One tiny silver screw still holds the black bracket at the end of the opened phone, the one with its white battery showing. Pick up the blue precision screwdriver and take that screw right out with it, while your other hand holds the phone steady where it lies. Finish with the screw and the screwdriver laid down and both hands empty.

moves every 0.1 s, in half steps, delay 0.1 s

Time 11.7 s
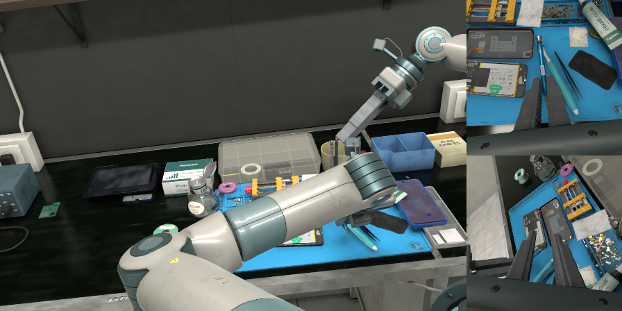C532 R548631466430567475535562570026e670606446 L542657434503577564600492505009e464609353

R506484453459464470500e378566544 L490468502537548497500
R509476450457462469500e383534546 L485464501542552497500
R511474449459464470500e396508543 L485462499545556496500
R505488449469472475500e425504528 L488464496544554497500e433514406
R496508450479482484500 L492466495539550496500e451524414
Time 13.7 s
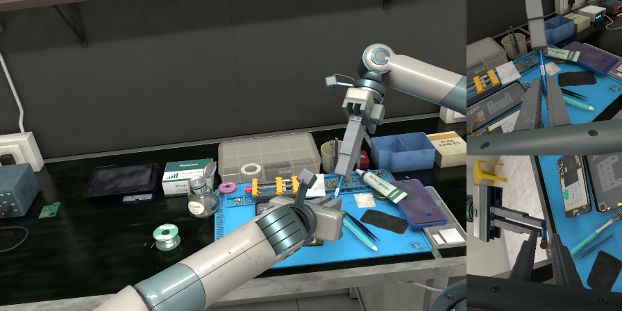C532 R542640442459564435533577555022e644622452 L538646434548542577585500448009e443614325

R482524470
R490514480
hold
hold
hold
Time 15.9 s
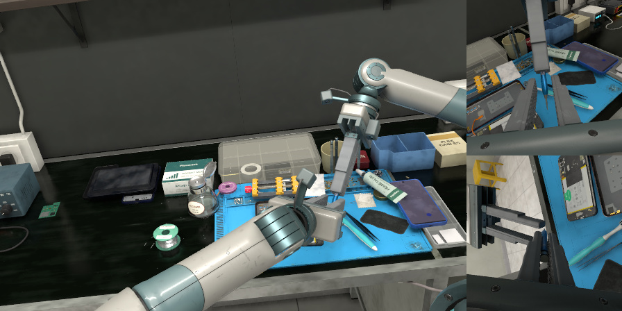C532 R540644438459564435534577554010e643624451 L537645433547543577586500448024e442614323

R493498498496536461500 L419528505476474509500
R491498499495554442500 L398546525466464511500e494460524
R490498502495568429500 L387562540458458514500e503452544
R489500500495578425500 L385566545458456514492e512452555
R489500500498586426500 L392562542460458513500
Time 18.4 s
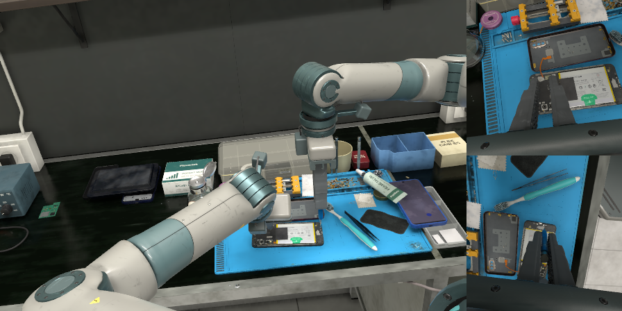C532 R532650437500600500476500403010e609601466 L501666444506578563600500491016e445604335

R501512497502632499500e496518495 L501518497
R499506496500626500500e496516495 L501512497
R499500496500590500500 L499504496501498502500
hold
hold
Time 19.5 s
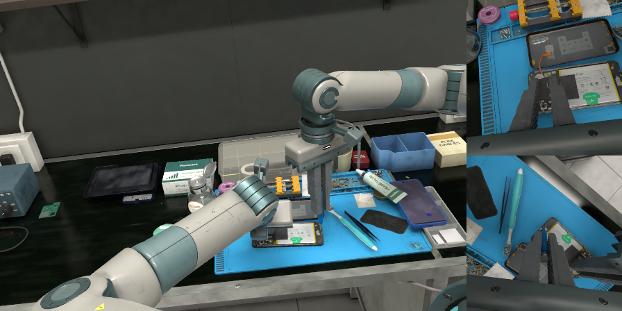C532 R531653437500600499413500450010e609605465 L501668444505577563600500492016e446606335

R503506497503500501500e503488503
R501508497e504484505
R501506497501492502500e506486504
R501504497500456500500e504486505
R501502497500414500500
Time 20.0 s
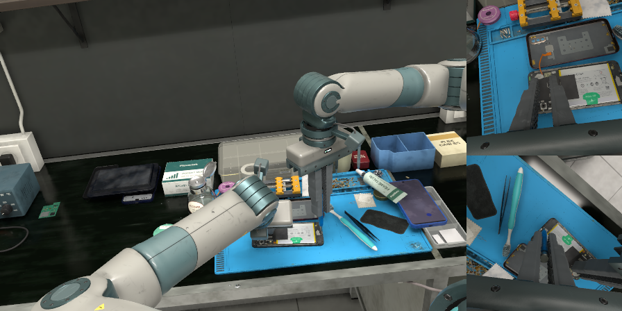C532 R532654437500600500418500443010e610602466 L501668444505577563600500492016e446606335

R501500497500384500500
R499500498500372500500
R499500498500370500500
R499500498500370500500
R499500498500370500500
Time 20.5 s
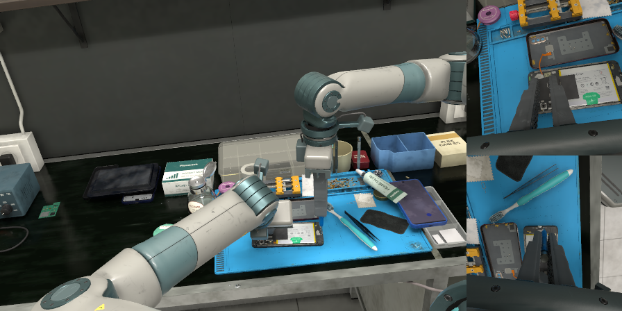C532 R532654438499600500506500400010e610599467 L501668444505577563600500492016e446606335

R499500498500370500500
R501500497500370500500e499486503
R501500497500370500500
R501500497500368500500
R499500498500368500500
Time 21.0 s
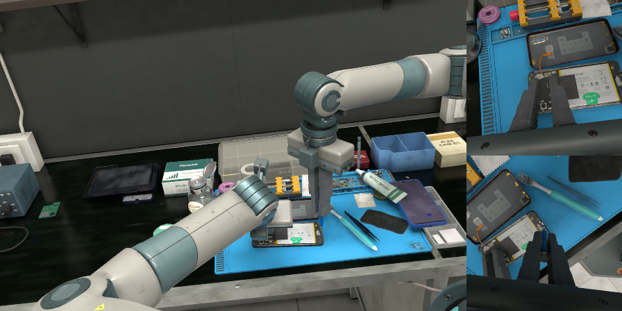C532 R532654438500600500581500442010e611596468 L501668444505577563600500492016e446606335

R499500498500370500500
R499500498500370500500e497486503
R499500498501370502500
R501500497501370502500
R501500497500370500500
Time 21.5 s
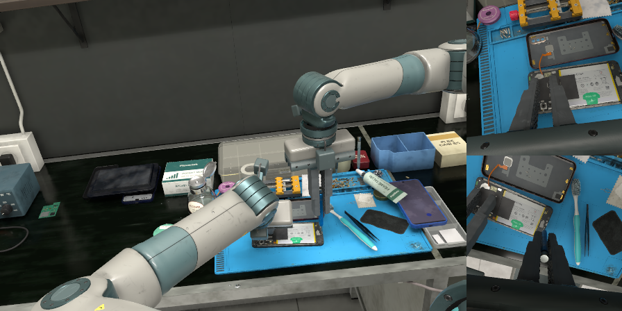C532 R532654438500600500593500536010e611593468 L501668444505577563600500492016e446606335

R499500498500370500500
R499500498500370500500
R499500498500370500500
R500500496500370500500e496490501
R500500496500378500500
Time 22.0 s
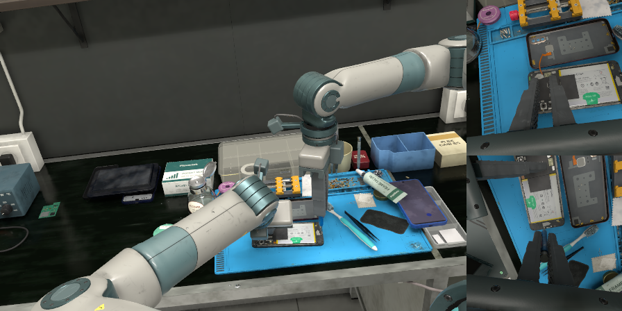C532 R532654438500600500521500598010e610591469 L501668444505577563600500492016e446606335

R500496496500414500500
R501492497500464500500
R499490498500530500500
R499492498500586500500
R499494498500618500500e497504499
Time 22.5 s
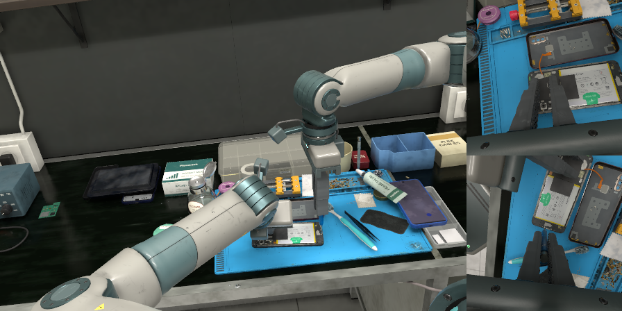C532 R532653438500600500506500600010e610590469 L501668444505577563600500492016e446606335

R499496498500630500500
R499496498500632500500
R501498497502634499500
R501496497502634499500
R501496497502634499500
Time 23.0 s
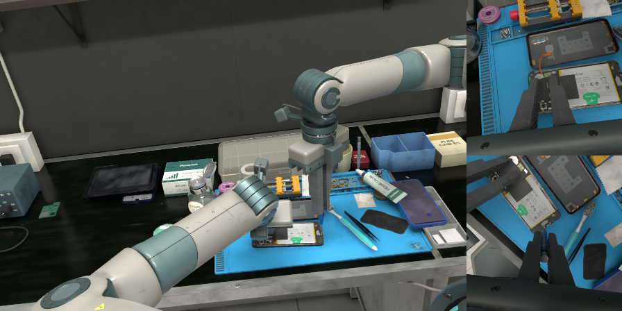C532 R532653438500600500592500539010e610592468 L501668444505577563600500492016e446606335

R501496497500634500500
R499496498500634500500e497506499
R501496497500634500500
R501496497500634500500
R501498497500634500500
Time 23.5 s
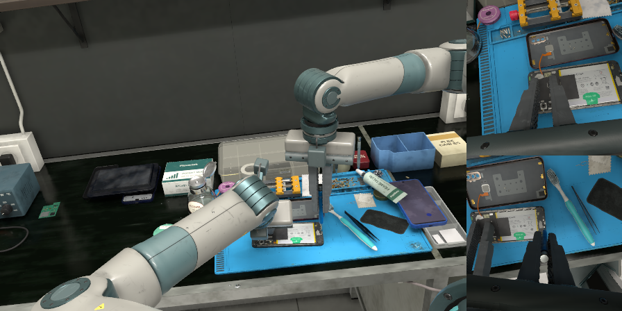C532 R532652438499600500581500442010e611594468 L501668444505577563600500492016e446606335

R499498498500634500500
R499498496502634499500
R499496496502634499500
R500498496500634500500e495510498
R501498497500634500500
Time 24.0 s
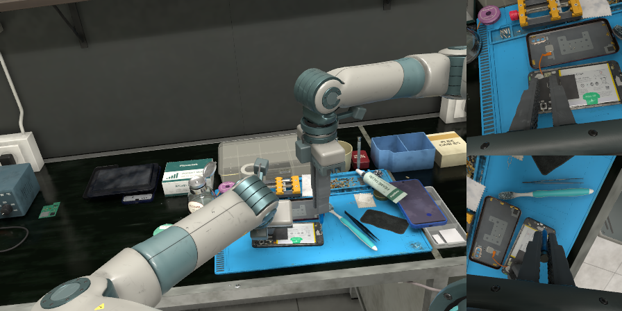C532 R532652438500600501503501400010e610597467 L501668444505577563600500492016e446606335

R499498498500634500500
R499498498500634500500
R499498496500634500500
R500498496500634500500
R501498497500634500500
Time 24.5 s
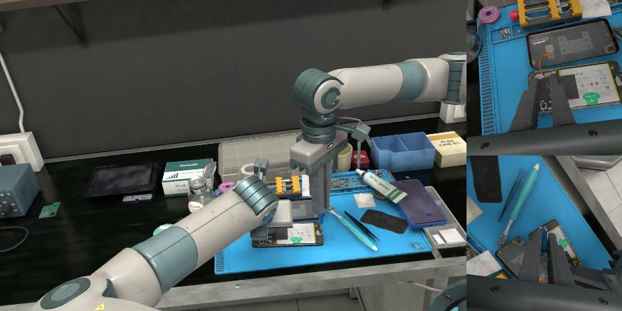C532 R532652437500600500417500445010e609600467 L501668444505577563600500492016e446606335

R501498497500634500500e497510497
R499498498500634500500
R499498498500634500500
R499498498500636500500
R499498498502628499500
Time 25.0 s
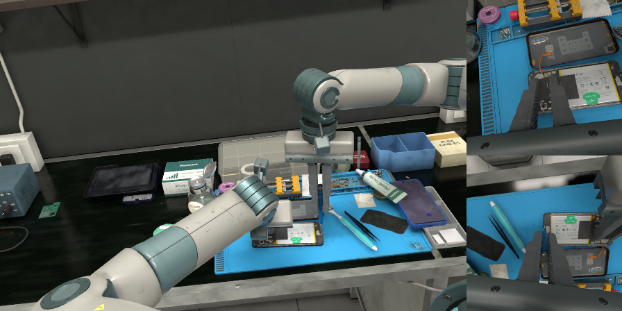C532 R532652438500600499409500542010e609603466 L501668444505577563600500492016e446606335

R501498497502590499500
hold
hold
hold
hold
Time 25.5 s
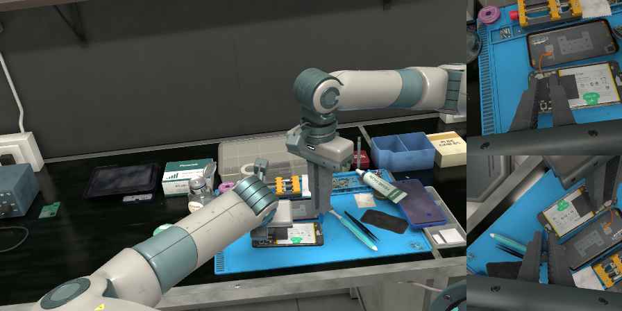C532 R532652438500600500433500574010e609604465 L501668444505577563600500492016e446606335

R499504496500500500500
R499510496
R500512496
R501508497501494502500
R501504497501456502500
R499502498500412500500
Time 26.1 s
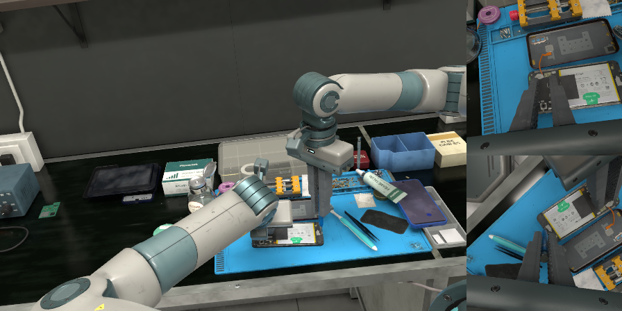C532 R532654437500600500431500572010e610605465 L501668444505577563600500492016e446606335

R499502498500380500500e500482504
R499502498500368500500
R500502500500366500500
R500502500500366500500
R500502500500364500500
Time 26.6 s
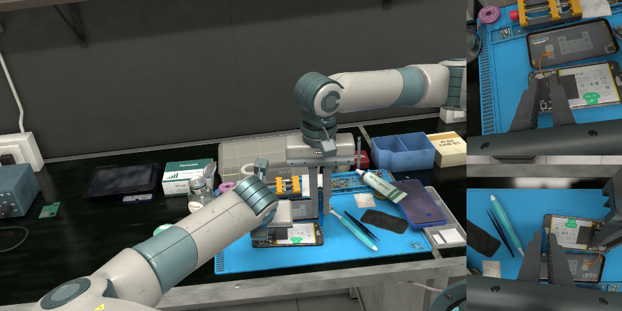C532 R532654437500600500400500491010e610601466 L501668444505577563600500492016e446606335

R499502498500364500500
R499502498500364500500
R499502498500364500500e500484504
R499502498501364502500
R499502498501364502500
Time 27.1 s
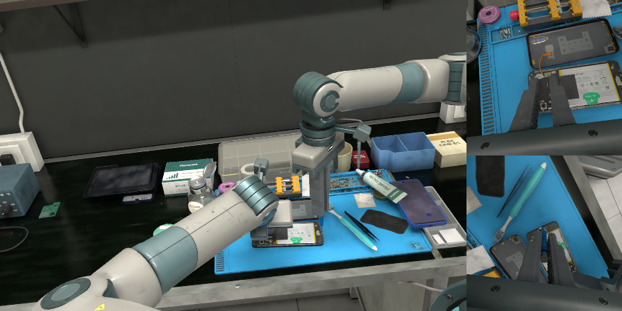C532 R532654438500600500456500410010e610598467 L501668444505577563600500492016e446606335

R500502496500364500500
R500502496500366500500
R500502496500366500500
R501502497500364500500e499486503
R501502497500364500500
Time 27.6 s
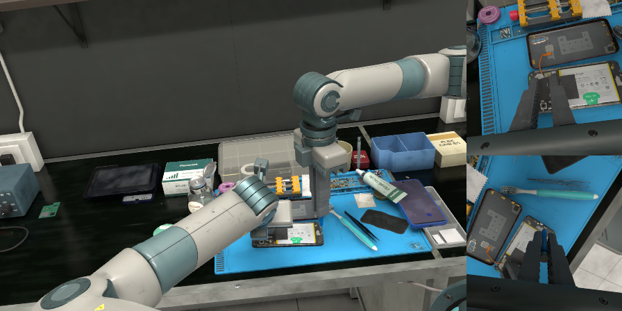C532 R531654437500600500562500421010e610595468 L501668444505577563600500492016e446606335

R501502497500364500500
R499502498500364500500
R499502498500364500500
R501502497500364500500
R501502497500366500500
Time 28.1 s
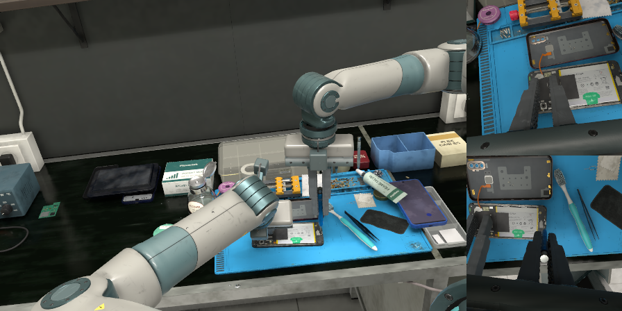C532 R531654437500600500600500502010e610593468 L501668444505577563600500492016e446606335

R501502497500366500500e501486504
R501502497500364500500
R501502497500364500500
R502502499500364500500
R502502499500364500500
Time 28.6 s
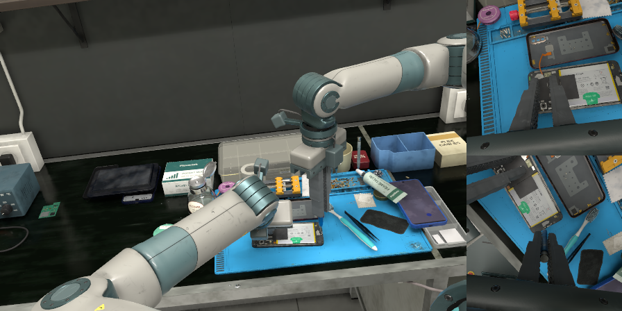C532 R532654437500600500551500586010e610590469 L501668444505577563600500492016e446606335

R502502499500372500500
R501498497500410500500
R501494497500460500500
R499492498500528500500
R499492498500584500500e496500500
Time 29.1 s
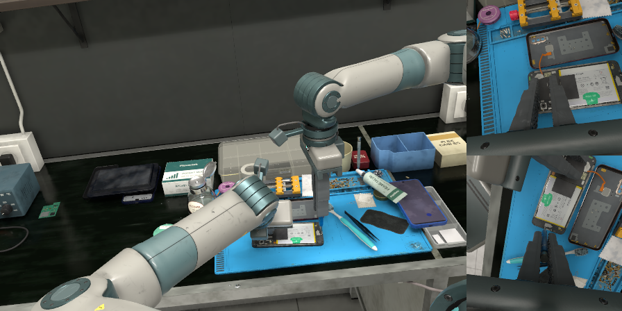C532 R532654437500600500487500599010e610589469 L501668444505577563600500492016e446606335

R499494498500618500500e493502498
R499496498500630500500
R499496498500634500500
R499496496500634500500
R499496496502634499500
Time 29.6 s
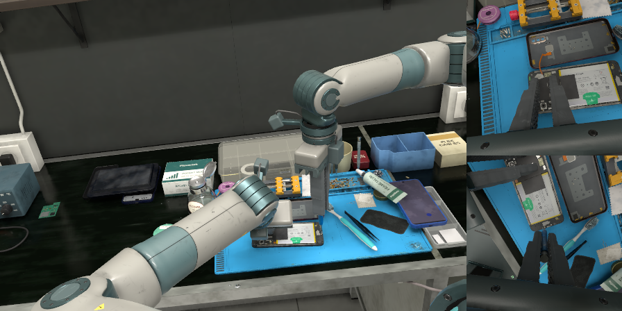C532 R532653437500600500569500572010e610590469 L501668444505577563600500492016e446606335

R501498497502634499500
R501496497502634499500e497508499
R499496498500634500500
R499498498500634500500
R499498498500634500500
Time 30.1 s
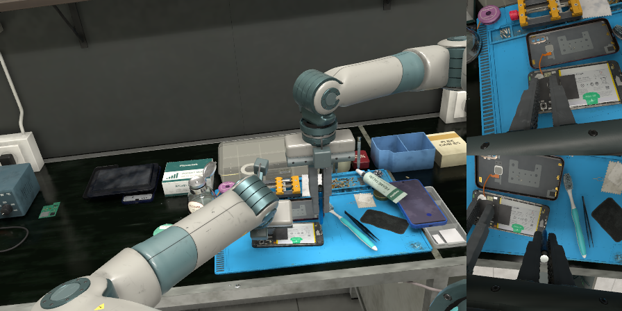C532 R531653437500600500598500479010e610592468 L501668444505577563600500492016e446606335

R499496498500634500500
R501496497500634500500e499508498
R501498497502634499500
R501498497502634499500
R499498498500634500500
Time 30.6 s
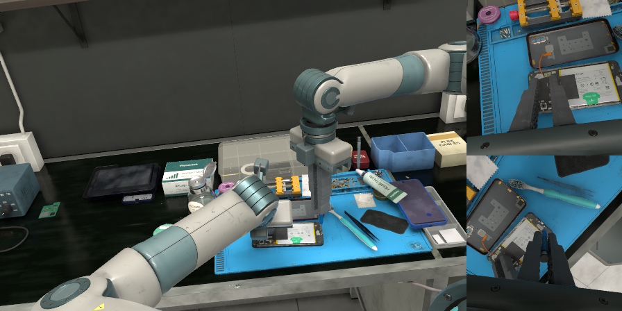C532 R532653437500600500533500406010e610595468 L501668444505577563600500492016e446606335

R499498498500634500500
R499498498500634500500
R501498497500634500500e497510497
R501498497500634500500
R501498497500634500500
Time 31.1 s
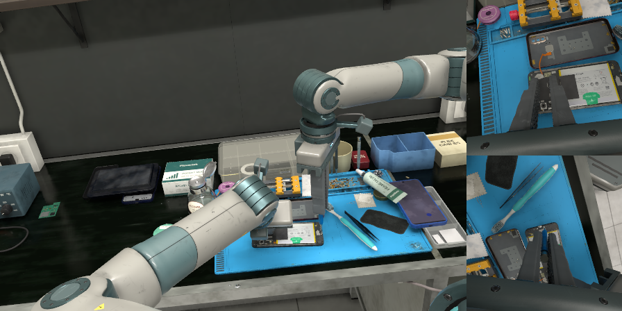C532 R532653438500600500437500422010e610597467 L501668444505577563600500492016e446606335

R501498497500634500500
R501498497500634500500
R499498498502634499500
R499498496502634499500e495512498
R500498496502634499500
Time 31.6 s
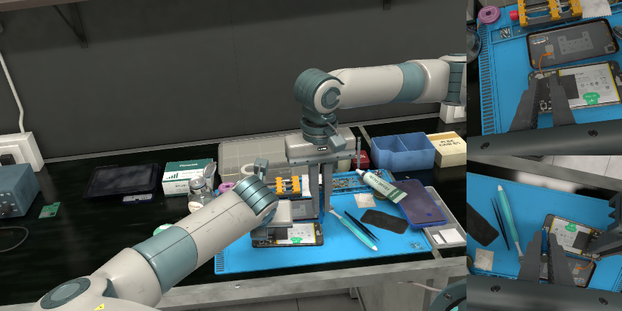C532 R532653438500600500401500513010e609601466 L501668444505577563600500492016e446606335

R501498497500628500500
R501498497500590500500
hold
hold
hold
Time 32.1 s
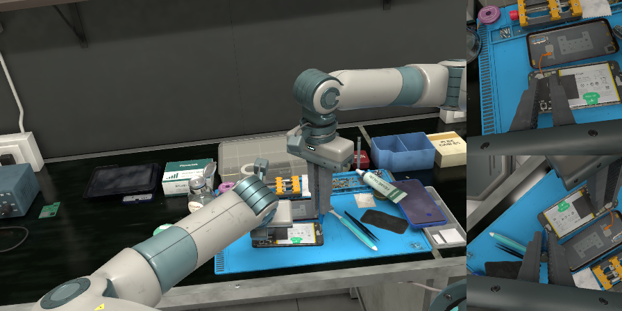C532 R532653437500600500432500574010e609602466 L501668444505577563600500492016e446606335

hold
R501502497501502502500
R501508497
R502510499
R499508498502492499500
R499504498502454499500
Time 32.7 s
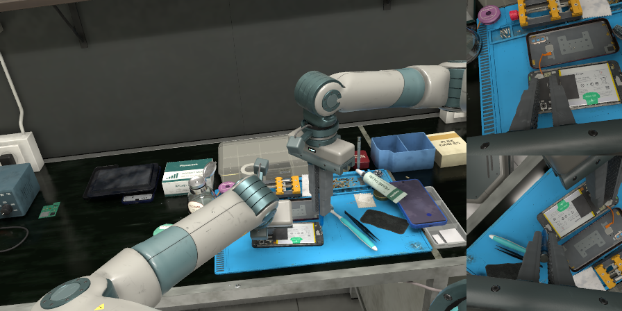C532 R532654438500600500433500574010e610603466 L501668444505577563600500492016e446606335

R499502498500410500500
R499502498500380500500
R499502498500368500500e502482506
R499502498500366500500
R499502498500364500500
